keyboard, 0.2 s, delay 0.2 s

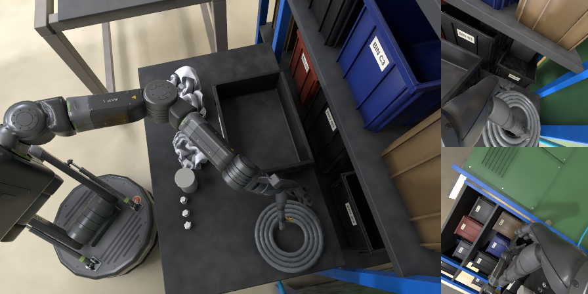R -333 596 -147, 45 -15 88, 89 -3 -46, 96, tips 15 -12 123, 21 106 124, 4 106 125, -13 107 122, -28 104 102. L 174 830 111, 37 56 -74, -74 -31 -60, 96, tips 15 12 123, 21 -106 124, 4 -106 125, -13 -107 122, -28 -104 102. Camera 968, -4 93 36, 100 5 0

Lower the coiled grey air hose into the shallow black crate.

L> d8 f8 w1 i5 e2 l2
